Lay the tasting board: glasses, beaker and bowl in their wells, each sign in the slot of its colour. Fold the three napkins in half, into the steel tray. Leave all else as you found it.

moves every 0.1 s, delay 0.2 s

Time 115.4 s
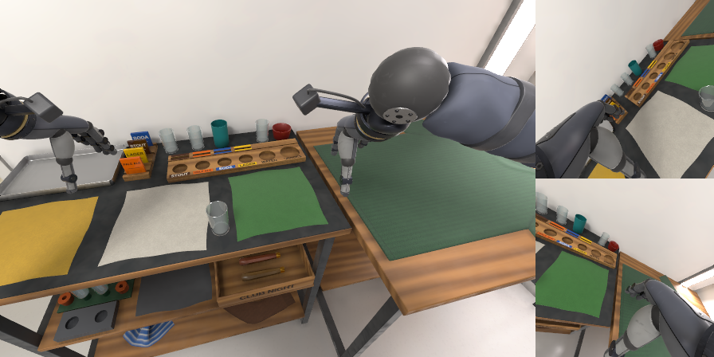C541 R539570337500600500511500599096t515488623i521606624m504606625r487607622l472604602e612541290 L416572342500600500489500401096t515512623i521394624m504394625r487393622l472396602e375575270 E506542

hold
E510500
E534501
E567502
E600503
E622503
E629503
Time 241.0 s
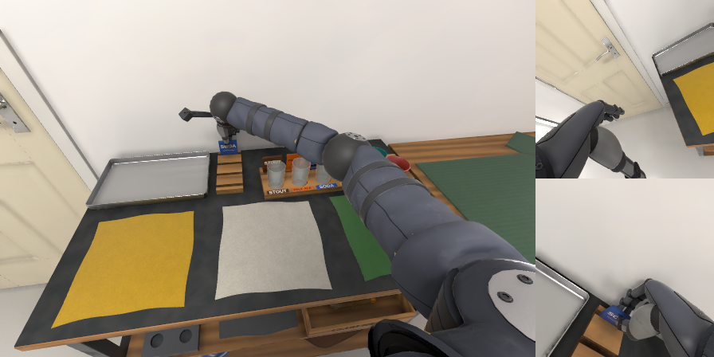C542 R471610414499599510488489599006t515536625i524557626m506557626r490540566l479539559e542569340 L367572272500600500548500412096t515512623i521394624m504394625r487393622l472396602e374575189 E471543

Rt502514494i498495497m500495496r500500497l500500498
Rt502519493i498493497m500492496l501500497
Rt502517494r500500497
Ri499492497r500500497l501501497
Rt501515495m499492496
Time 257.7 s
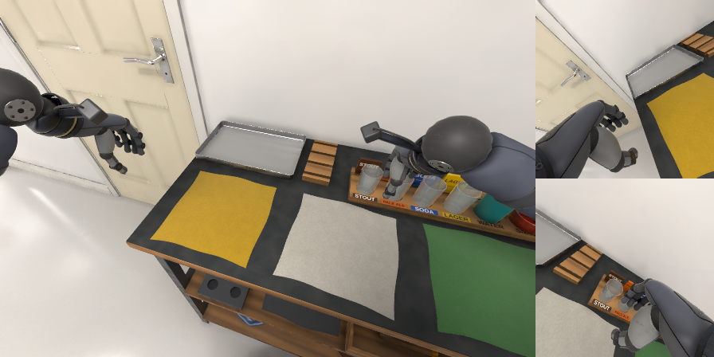C545 R569594339497600504540497592048t515515624i521578625m504579625r488579622l472580609e627566272 L429584348505600500482501402043t516479624i521423625m504419625r488421622l472419610e379582274 E507546

R461505499501498501500t500497500i500502500m500499500 L513515504500502498500i500497500
R461505499500498501500 L513515503500502498500m500498501
R461506499500498502500 L513514503500502498500
R462506499501498502500i500501500e474504520 L513514504500502498500
R462505499501498501500 L513514504500502498500
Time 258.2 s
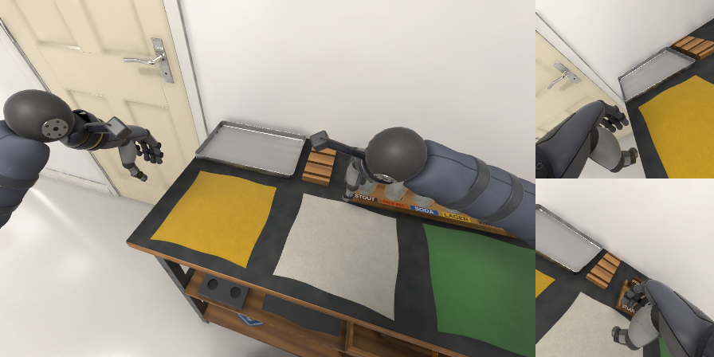C545 R548597339494600505536497593044t515518624i521576625m504577625r488578622l472580609e615571285 L437592349508600500478502402044t515482624i521424625m504423625r488422622l472420610e382587275 E507546

R462505499501498501500 L513514503500502499500
R461506499501498502500 L512515503501502499500
R461506498501498502500 L511516504501502498500
R462505498501498502500 L510517503500502498500
R461505499501498502500e469502513 L508517502500503498500
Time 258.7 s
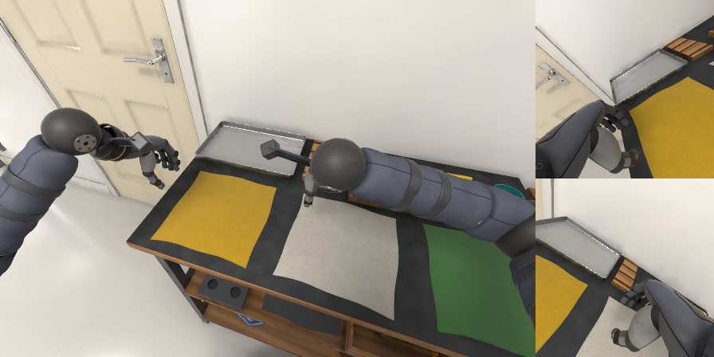C545 R526600338491599507533497594046t515516624i521577625m504578625r488578622l472580609e599574296 L444600351511599500474502403045t515483624i521423625m504423625r488422622l472420610e386592276 E507546

R461506499501498502500e469499512 L506518501
R462507499e469491513 L504520501500501499500
R464510499e472484513 L502520501500501499500
R473520499e479490508 L501520500
R482529499e487503502 L500519499
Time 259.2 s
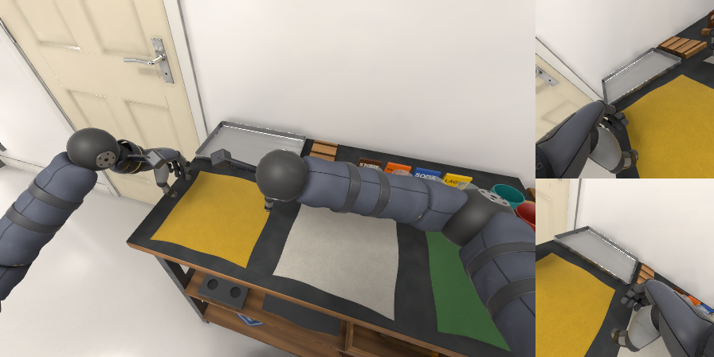C545 R505604338488599508530496595046t515516624i521577625m504578625r488578622l472580609e582574303 L448610353514599499471503404045t515483624i521423625m504423625r488422622l472420610e388597274 E507546

R492532500 L500517500
R498529500 L501515500
R501523500 L500512500
R501516499 L500508500
R500508499
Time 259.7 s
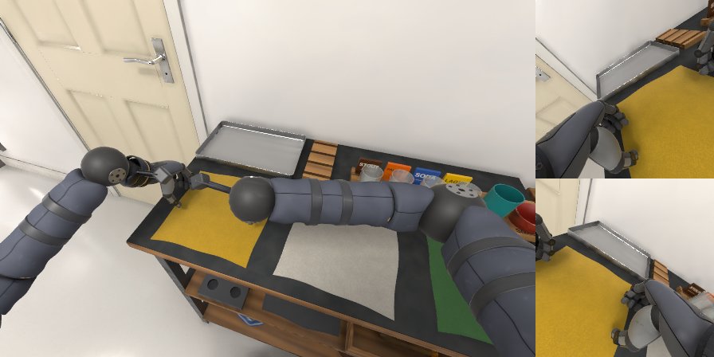C545 R496618338488599508530496595046t515516624i521577625m504578625r488578622l472580609e575576304 L448620353514599499470503405045t515483624i521423625m504423625r488422622l472420610e388600270 E507546

R500502500
L500500500
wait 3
R500500500
R500502500 L501502499
R500503500 L501503499
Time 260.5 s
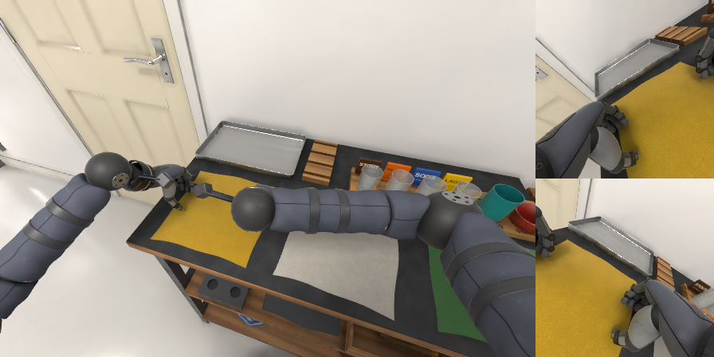C545 R496622338488599508530496595046t515516624i521577625m504578625r488578622l472580609e576578303 L448622353514599499470503405045t515483624i521423625m504423625r488422622l472420610e388601269 E507546

R500504500 L501503500
R499504500 L500503500
R499504500 L500503500
R500504500 L500503500
R500504500 L501502500
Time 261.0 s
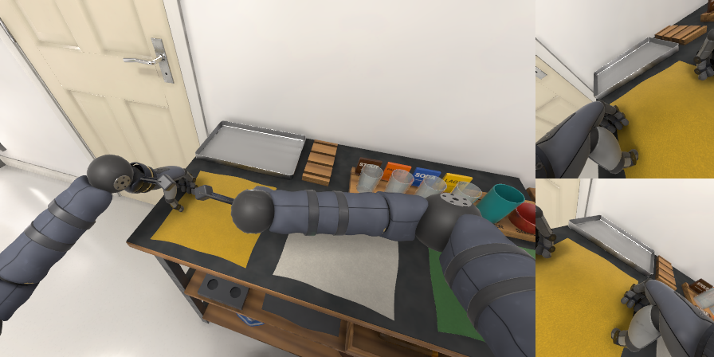C545 R496624338488599508530496595046t515516624i521577625m504578625r488578622l472580609e575579303 L448624352514599499470503405045t515483624i521423625m504423625r488422622l472420610e389601268 E507546

R500505500
L500502500
Rt500504500i500498500m500499500r500494500l500494500 Lt500496500i500501500m500501500r500506500l500506500
R500504500t501514498i500493499m500497499 Lt500491499i500504500m500503499
Rt502523496i500488498m500494499 L500503501t501485498i500507499m500504499
Rt502524495i500489498m500493499l500498500 Lt501485498m500504499r500503500
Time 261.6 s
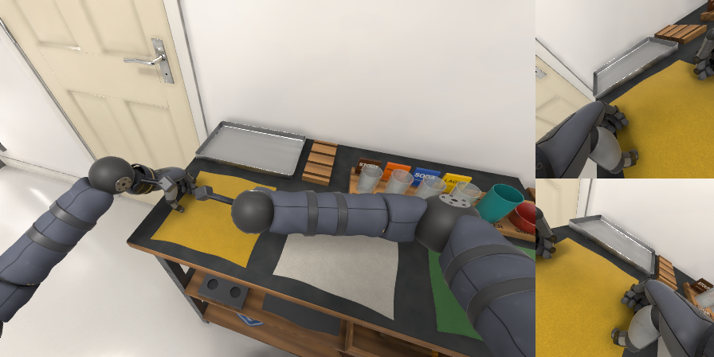C545 R496624338487599508530496595046t515516624i521577625m504578625r488577622l472579609e575580303 L448624353514599499470504405045t515483624i521423625m504423625r488423622l472422610e389602268 E507546

Rt501519495i500490498m500491499r500497500l500497500 Lt501479495i500509498m500505499r500503500l500502500
R500504500t500505499i500495500r500495500l500495500 Lt500486496i500507499m500506499r500504500l500503500
Rt499497502i500499501m500493500r500495500l500494500 Lt500496499i500504500m500504500r500504500l500504500
R499505498499499500500t499492503i500502501r500495500l500495500 L500502499t499504502i500499501m500503501r500504500l500504500
Rt499492503i500502501m500496501r500494500l500495500 Lt499507503r500505500l500504500
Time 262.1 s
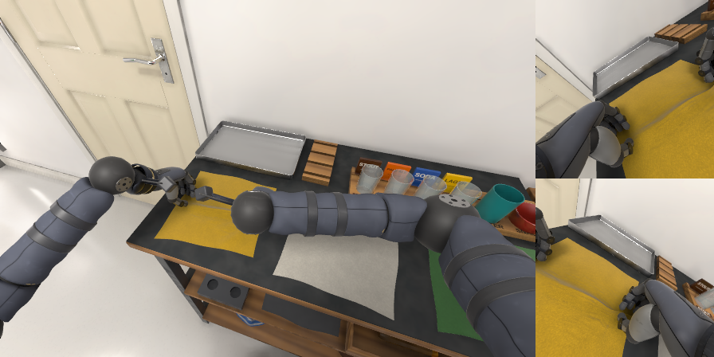C545 R496625338488599509530495595010t517542619i521562623m504573624r488569622l472572609e575580303 L448625353514599499470504405016t516462620i521434623m504429624r488430622l472428610e389602268 E507546

Rt499493502i500502501r500496500 L500503499t499507503i500498501l500503500
R499505497i500502501r500498499l500499500
R499505497t500494501i500503500m500499500r500502499l500503500 Lt500506502i500498501m500500501r500498500l500498500
Rt500492501i500505500m500500501r500506500l500507500 Lt500509502i500497501m500498501r500494500l500494500
Rt500491501i500506500m500501500r500506500l501508500 Lt500510501i500496500r500494500l500494500
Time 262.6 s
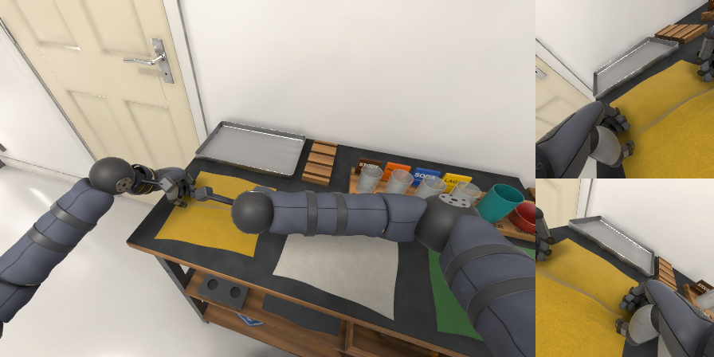C545 R496625339488599509529495595021t515532623i521565625m504571625r488565622l472565609e575580303 L448625353514599500470504405021t515468623i521433625m504431624r488435622l472433610e389602268 E507546

R499504498t500491502m500500501 Lt500511501m500497501
Rt500492502 L500503499t500512501
R499505498t499491502l500501500 Lt500511501m500497501
Rt499491501 Lt499510501m500496501
R499505498t500499500r500495500l500495500 Lt500501500i500501500m500499500r500505500l500505500
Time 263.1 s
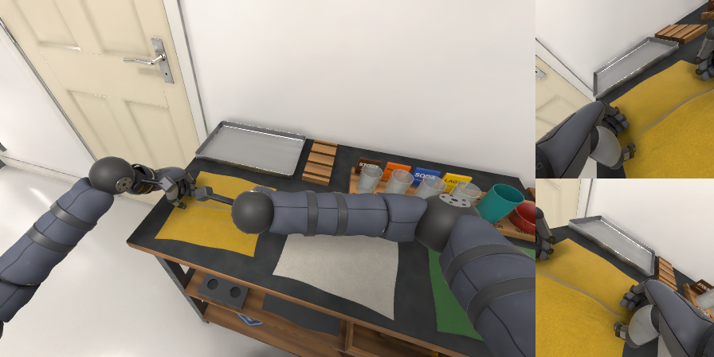C545 R496624339488599509530495595030t515527624i521571625m504572625r488572621l473574609e575580303 L448624353514599500470504405029t515473623i521429625m504430625r488429622l472427610e389602268 E507546

Rt500505499i500498500m500498500 Lt500491499i500504500m500502500
Rt501512497i500495499m500497499 Lt501481496i500509498m500505499
Rt501517496i500492499m500495499 Lt502474492i499512497m500507498
Rt502520493i500489497m500492498 Lt502479493i499511497m500509498r500502500l501502500
Rt501516494i500490498m500492499r500499500l500499500 Lt501491497r500503500l501503500
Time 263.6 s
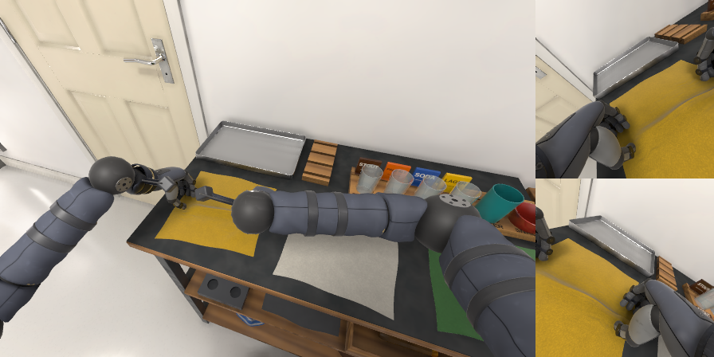C545 R496624338488599509530495595025t516531623i521570625m504572625r488567621l473569609e575580303 L448624353514599500470504405022t516469623i521433625m504430625r488433622l472431610e389602268 E507546

Rt501511496i500492498m500491499r500498500l500498500 Lm500505500r500504500l500504500
R500500500500500500500t500505499m500492499r500497500l500497500 L500500500500500500500t498520507i501494503m500497502r500501500l500499500
Rt500504499i499495499m500491499r500496500l500496500 Lt498520507
Rt501504499i499494499m500493499r500496500l500496500 Lr500500499
Rt501505498i499493498r500496500l500496500 Lm500497502
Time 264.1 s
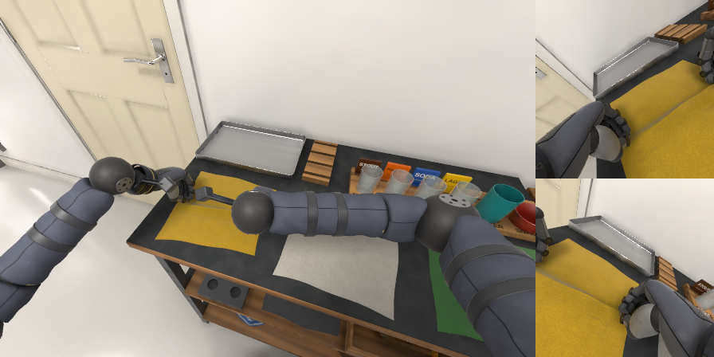C545 R496625338488599509529495595000t517551617i521559623m504565624r488565621l473567609e575580303 L448625353514599500470504405000t517455619i520440623m504439624r488435622l472435610e389602268 E507546

Rt501506498i500492498m500497500r500496500l500497500 Lt500505501m500497501
Rt501507498m500497500r500497500l500497500 Lt500505501m500498501r500499500
Rt501503499i500493498m500499500r500498500l500499500 Lt500505501m500497501
Rt500491503i500499499m500504501r500502500l500503500 Lt499506501
Rt499479506i500505501m500508502r500506500l500507500
Rt499477506i500507501m500508502r500507500l500507500
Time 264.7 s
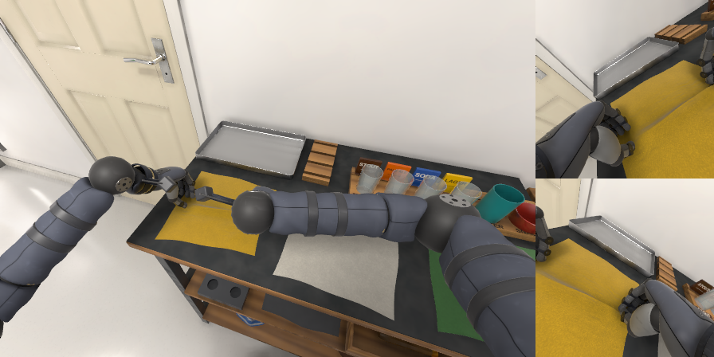C545 R496625338488599509529495595000t516552618i521559624m504557623r488560622l472561609e575580303 L449624353514599500470504405019t515469624i521435625m504435625r488434621l473432610e389602268 E507546

Rr500506500 Lt500505501
Rm500505502 Lt500505501
Rt500494501m500504502
Rm500504501r500499500
R500502500t500491501i500503501m500508501r500502500l500503500
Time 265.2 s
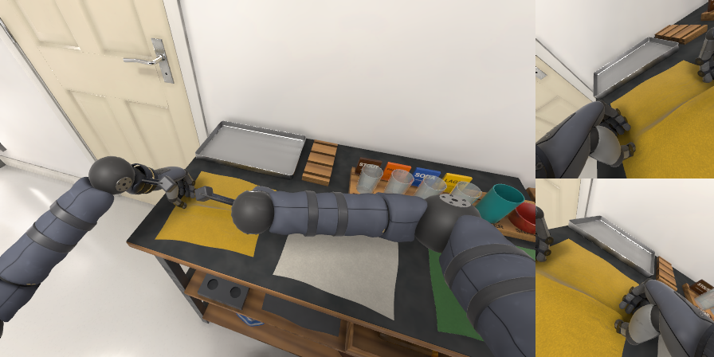C545 R496624338488599509530495595020t515531624i521566625m504565625r488567621l472569609e575580303 L449624353514599500470504405022t515471624i521435625m504434625r488434621l473432610e389602268 E507546

Rt499491501
R500503500t499491500i500503500m499507500
Ri500501500m499504501
Rt499488500i500504499m499506500r500503500l500504500
Rt499489501i500502500m500505501r500502500l500502500 Lt499504500
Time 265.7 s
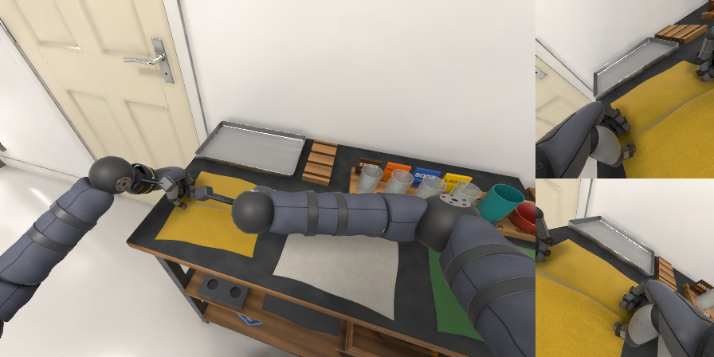C545 R496624339488599509530495595028t515527624i521569626m504571625r488569621l472571609e575580303 L448624353514599500470504405022t515472625i521435625m504434625r488434621l473432610e389602268 E507546

R500504500t500485501i500506500m500509501r500506500l500506500
Rt500486501m500508501
Rt500486501 Lm500499501
R499503498t500486501m500504500
Rt500483500i500503500m501505500r500503500l500503500
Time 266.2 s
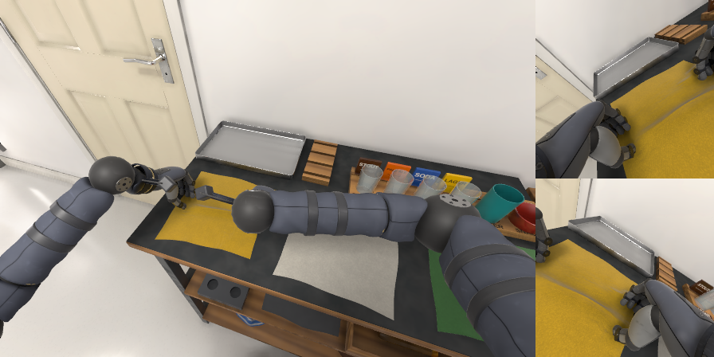C545 R496624339488599509530495595041t515521624i521574625m504578625r488575622l472577610e575580303 L448624353514599500470504405024t515473624i521435625m504434625r488434621l473432610e389602268 E507546

Ri500502500m501503500r500502500l500502500 Lt500501501
Rt499484500i500503500m500499500r500503500l500503500
Rt499487500i500502500m500497500r500502500
Rm500497500 Lt500501500m499500500
R499503499t499491500m500498500 Lt500501500
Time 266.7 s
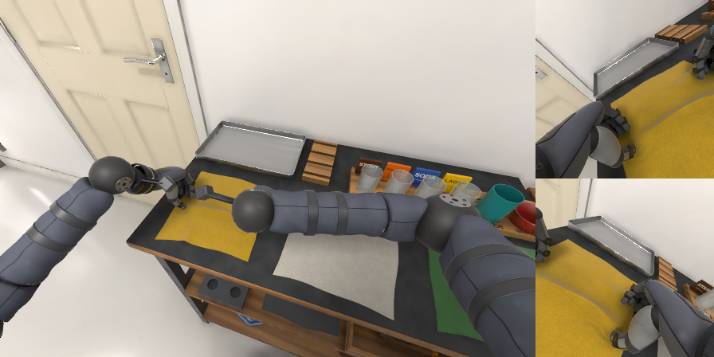C545 R496624339488599509530495595054t516512624i521578625m504583626r488578622l472580610e575580303 L448624353514599500470504405024t515473625i521435625m504434626r488434621l473432610e389602268 E507546

Lt501500500
Rt499493500
Rt499494500 Lt501499500
R500503498t499495500 Lm501500500
Rt499496500
Rt499497500
Rt499495500i500501500m500501500r500501500l500502500 Lt500498500i500501500m500501500l500501500
R499501499t499503500i500497500m500498500r500494500l500494500 L500500500r500501500
R499498499t499500500i500503500m500502500r500503500l500503500 L500497500t500499500i500499500m500500499r500500501l500499500
R500495499t499495500i500507500m500507500r500508500l501505500 L500495500t500509500i500490500m500490500r500491500l500490500
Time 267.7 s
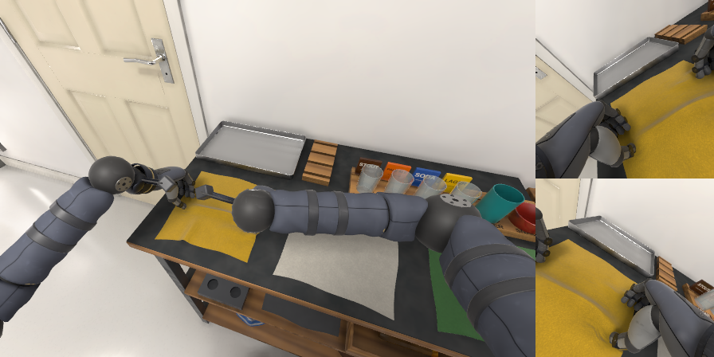C545 R496624339488599508530495595054t516510625i521579625m504580626r487580621l472582610e575580303 L448624353514599500470504405023t515473625i521435625m504435626r488434621l472433610e389602268 E507546

R500493500 L500493500t500518500i500482500m500484500r500488500l500485500
R500494500t500497500l501503500 L501494500t500524500i500476500m500479501r500481500l499480499
R500497500500498499500l500503499 L501497500500502501500t500520500i500480500m500481500r500479500l501483498
R499500500499497497500 L501500500501503503500m500487500
R499501500498496496500 L501500500501504504500l501496499
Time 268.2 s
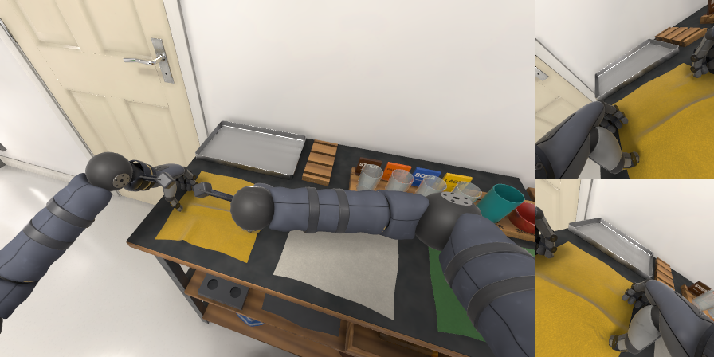C545 R496622338488599509529495596064t514507625i521586626m504586626r487587622l473587610e575579303 L449622353514599500470504405061t515491625i521414626m504417626r488418622l472414610e389601269 E507546

R499501499498494496500l500501500 L501500500501506504500l500497499
R499500499498493495500 L501501500501507505500
R499500500498494495500 L502501499501506505500
R498500500498494496500 L502500499501506504500
R499501500498495496500 L501500500501505503500
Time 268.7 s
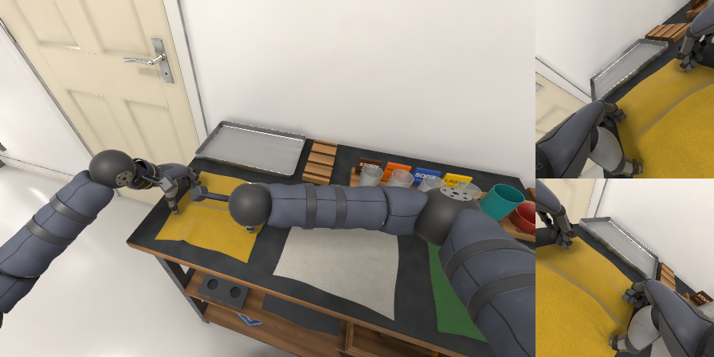C545 R496622338496600504519497598064t515507625i521586625m504587626r487587622l473589609e574577304 L449622353506600500460503408078t515500625i521407626m504407626r487406622l473405607e388600271 E507546

R500501499499497497500 L501501500500503503500
R500500499 L501500499500502502500
R500499500500499500500
hold
R500500500 L500500500
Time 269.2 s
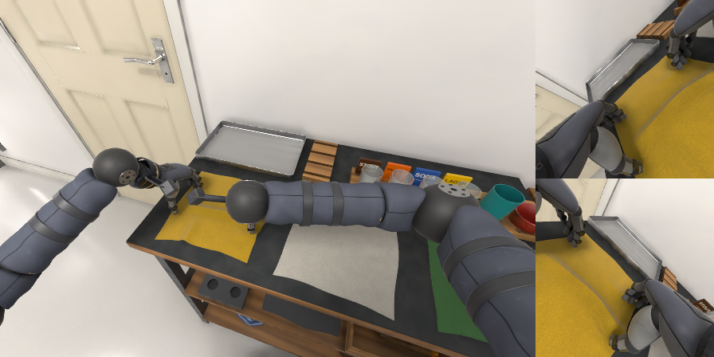C545 R496622338500600502513498599064t515507625i521586625m504587626r487587622l473589609e573575305 L449622352501600501454501411078t515500625i521407626m504407626r488406622l473405607e389599272 E507546

hold
hold
hold
L500500500
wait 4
R500502500 L500501500
R500503500 L500502500
R500504500 L500503500
R500504500 L500503500
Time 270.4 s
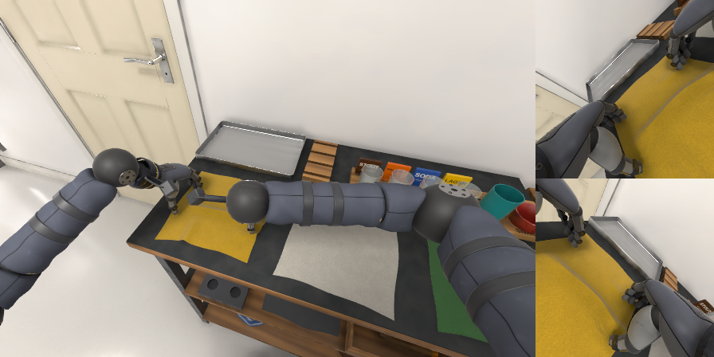C545 R496623338500600502512498599064t515507625i521586625m504587626r487587622l473589609e573575305 L449622353501600501454502411078t515500625i521407626m504407626r488406622l473405607e388599272 E507546

R500504500
R500504500 L500501500
R501505499 L500502500
R501505499
Rt501500500 L501502500
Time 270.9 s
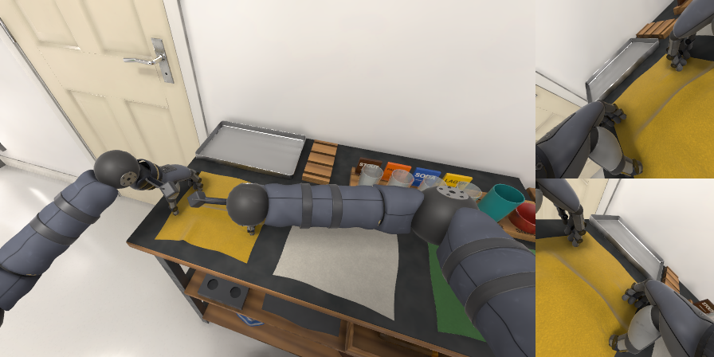C545 R495624338500600502512498599064t514507625i521586625m504587626r487587622l473589609e573576305 L449623353501600501454502411078t515500625i521407626m504407626r488406622l473405607e389599272 E507546

Rr500497500l500497500 Lt500498500i500502500m500502500r500502500l500502501
R501504500t501506500i500497500m500498500r500494500l500494500 L500501500i500501500m500501500
Rt501512500i500494500m500496500 Li500502500
Rt501516499i500492500m500495499l500497500 Lt500498500m500501500
Rt501515499r500497500l500498500 L500501501t500492500i500504500m500503499
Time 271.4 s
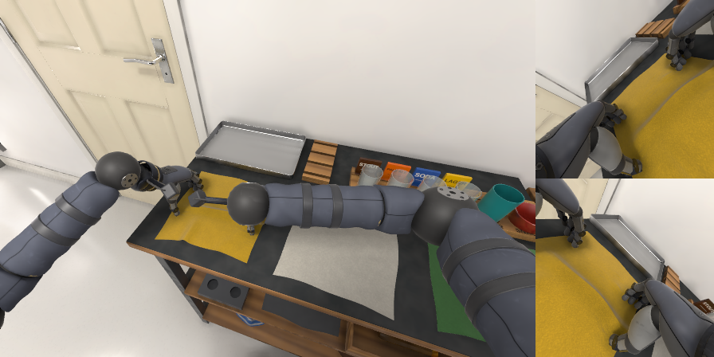C545 R495624338500600501512499599063t515508624i521584625m504586626r487583622l473584609e573576305 L449624353501600501454502411075t515498625i521408626m504408626r488408622l473407608e389599272 E507546

Rt501511499m500497499r500496500l500496500 L500503501t500499500i500501500m500501500
Rm500498500r500496500l500496500 L500504501t500494500i500503500m500503500r500502500l500502501
Rt501505500i500501500m500499501r500499500l500499500 L500504501t500500499i499500500m500501500r500507500l500506501
Rt501500500i500504500m500501501r500504500l500504500 Lt500495500i500503500m500502500l500506501
Rt500498500i500505500m500503500r500506500l500506500 L500504501t500502500i500499500m500499500r500499500l500499500
